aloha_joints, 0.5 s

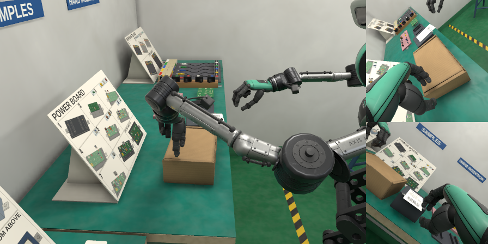R joints 17 66 -20 132 27 -29 39, 522 -164 113, 54 28 -80, 71 37 60, 20, tips 15 29 124, 24 64 125, 6 65 125, -10 40 66, -21 39 60. L joints 79 42 -45 66 94 -90 -56, 606 251 135, 0 0 -100, -26 96 0, 36, tips 15 -21 124, 23 -72 125, 7 -73 125, -10 -40 66, -21 -39 60. Torso joints 206. Base. Camera 292 969 571, 35 -84 -42, -93 -37 -3
[1.370, 0.733, -0.794, 1.152, 1.642, -1.569, -0.982, 0.38, 0.015, -0.021, 0.124, 0.023, -0.072, 0.125, 0.007, -0.073, 0.125, -0.010, -0.040, 0.066, -0.021, -0.039, 0.060, 0.295, 1.157, -0.341, 2.296, 0.474, -0.509, 0.676, 0.21, 0.015, 0.029, 0.124, 0.024, 0.064, 0.125, 0.006, 0.065, 0.125, -0.010, 0.040, 0.066, -0.021, 0.039, 0.060, 0.206, 0.000, 0.000, 0.000]

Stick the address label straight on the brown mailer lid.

[1.370, 0.734, -0.793, 1.154, 1.643, -1.568, -0.980, 0.38, 0.015, -0.022, 0.124, 0.023, -0.073, 0.125, 0.007, -0.073, 0.125, -0.011, -0.040, 0.066, -0.021, -0.039, 0.060, 0.258, 0.729, -0.425, 2.176, -0.011, -0.532, 0.701, 0.21, 0.015, 0.029, 0.124, 0.024, 0.064, 0.125, 0.006, 0.065, 0.125, -0.010, 0.040, 0.066, -0.021, 0.039, 0.060, 0.206, 0.000, 0.000, 0.000]
